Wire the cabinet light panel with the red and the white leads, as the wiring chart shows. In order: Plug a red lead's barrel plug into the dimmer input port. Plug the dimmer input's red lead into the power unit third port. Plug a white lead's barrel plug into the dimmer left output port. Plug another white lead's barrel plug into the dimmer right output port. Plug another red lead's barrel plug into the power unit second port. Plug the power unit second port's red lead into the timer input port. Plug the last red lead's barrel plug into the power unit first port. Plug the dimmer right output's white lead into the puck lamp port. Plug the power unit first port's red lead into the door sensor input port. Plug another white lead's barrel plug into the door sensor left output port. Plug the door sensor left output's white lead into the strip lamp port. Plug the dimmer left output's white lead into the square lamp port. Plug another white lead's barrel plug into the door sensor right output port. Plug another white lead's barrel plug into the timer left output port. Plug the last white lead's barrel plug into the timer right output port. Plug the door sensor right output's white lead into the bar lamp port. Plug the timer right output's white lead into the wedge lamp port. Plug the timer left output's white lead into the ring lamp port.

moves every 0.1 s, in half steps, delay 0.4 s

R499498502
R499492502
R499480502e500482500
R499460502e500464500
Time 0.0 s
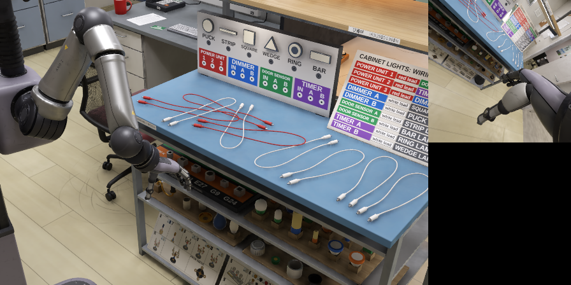C531 R471687504500600500584500554081t513490603i518589604m503590605r489590602e429596540

R499446502e500448500
R499440502e499444502
R499444502e500446500
R499456502e503452495
hold
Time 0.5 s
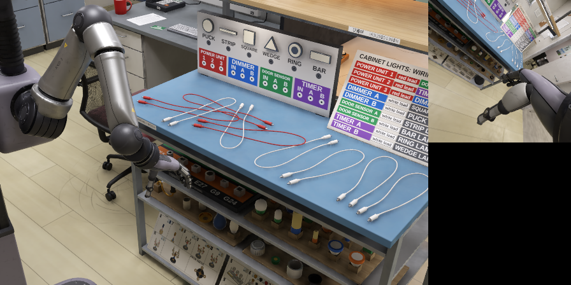C531 R471684504500600500584500554081t513490603i518589604m503590605r489590602e428593540

hold
hold
hold
E499500
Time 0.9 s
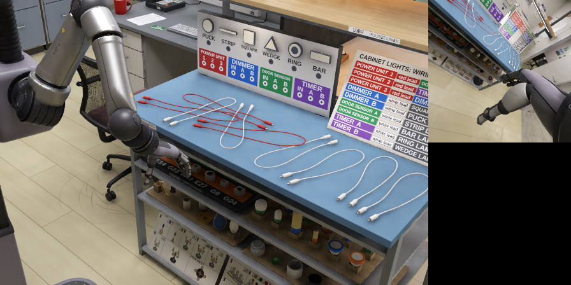C531 R471675504500600500584500554081t513490603i518589604m503590605r489590602e428585541

E486497
E459491
E424483
E394476
E378472
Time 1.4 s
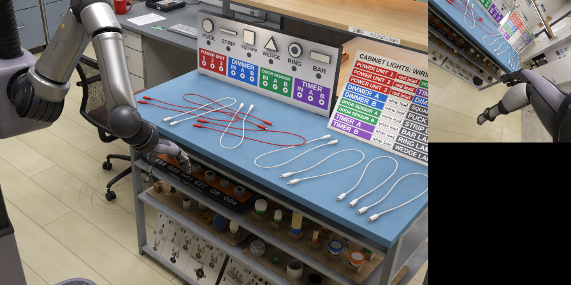C531 R471674504500600500584500554081t513490603i518589604m503590605r489590602e428583540

E381473
E402478
E437486
hold
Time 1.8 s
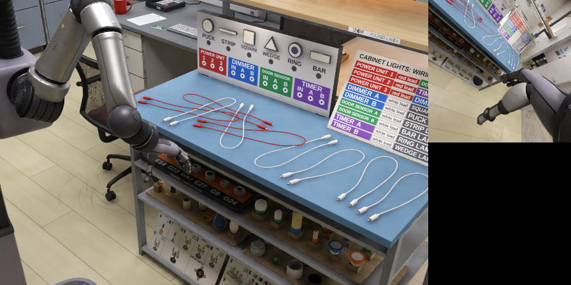C531 R471674504500600500584500554081t513490603i518589604m503590605r489590602e428583540

hold
hold
hold
hold
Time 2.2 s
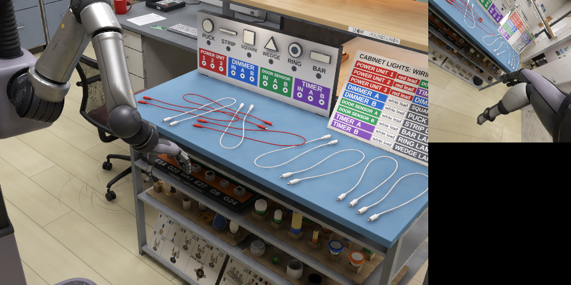C531 R471674504500600500584500554081t513490603i518589604m503590605r489590602e428583540

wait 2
Ri499500500m500496500r500499500
Ri498500500m500476497r500485501
Ri496500500m501455480r501459492
Ri496500500m502454466r502446467
Rm501470461r502460457
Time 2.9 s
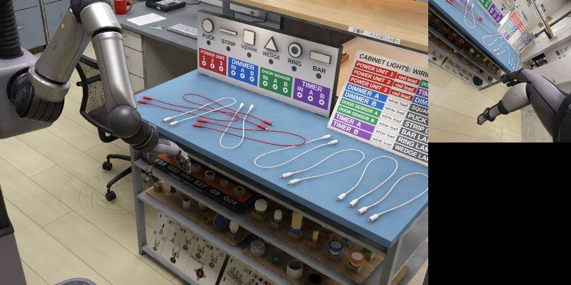C531 R471674504500600500584500554081t513490603i518589604m503590605r489590602e428583540

Rr502482464
Rr501497483
Rr500499494
R496500503r500500496
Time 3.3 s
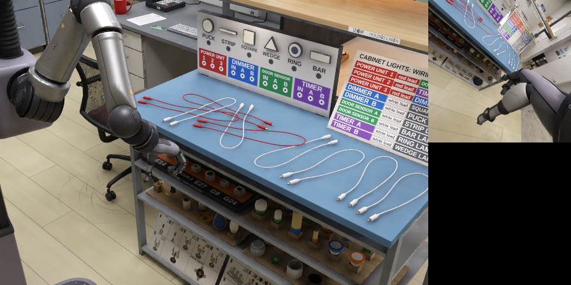C531 R471674504500600500584500554064t513490603i514589604m504542581r490541585e428583540

R488510500507504503500
R478524500514508507500r500501498
R459544498521512512500
R443564499525514515500
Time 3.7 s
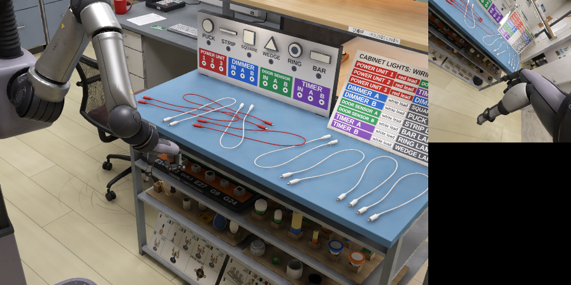C531 R471674504500600500584500554060t513489603i513588604m505537563r492533558e428583540

R424584499530516517500
R414600499532518516500t500503501i500497501
R408610498532518516500t500509500i499490497
R410616499532516516500t500511496i500488493
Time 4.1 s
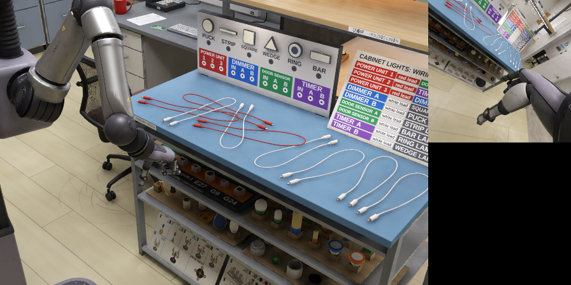C531 R467678504496600508586500550060t513489603i513588604m505537563r492534556e430584537

R418610500529514515500t500511493i500488489e524584375
R431600501525514511500t500512487i500490488
R449584502518510509500t500512490i500490493
R465568501511508506500t501512493i501490497
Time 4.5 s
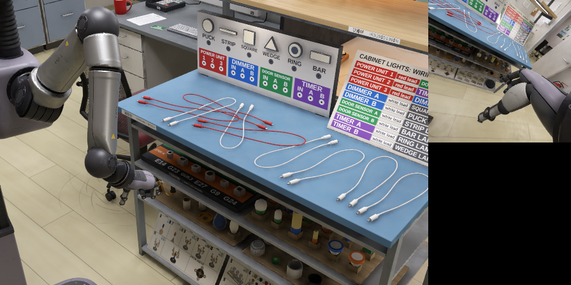C531 R453695504489596526591499542051t513495604i513580605m505537563r492534556e436590522

R482546502507504503500t500510497i501491499
Rt501506499i501495500
Ri500495499
Ri500497500
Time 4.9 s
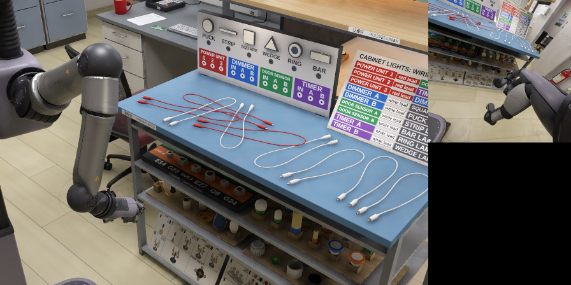C531 R442711504485590541594500535029t513510593i513566592m505537563r492534556e439603503

hold
Rt500503500i500499500
Rt499501499i500498499
Rt500505498i501494497m501500498r500500498
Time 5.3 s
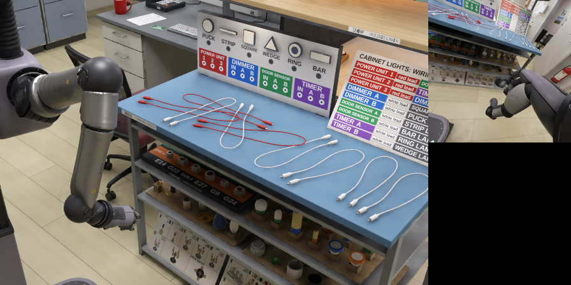C531 R441715504485589543594500534018t514518591i514559592m505536563r492534556e440609498

Rt500501499i500498499m501500500r500500499
R501496504t501505499i501495499m500500498r500500498
Rt500500501i499503502m500500501r500500501
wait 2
R498500502
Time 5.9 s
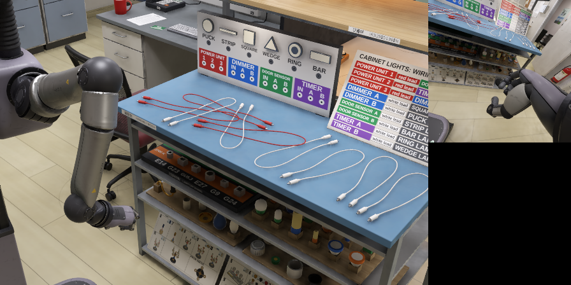C531 R441715504485589543594500534012t514521590i515554590m505536562r492534555e440609498

hold
B501501502
B505503508
B510507517
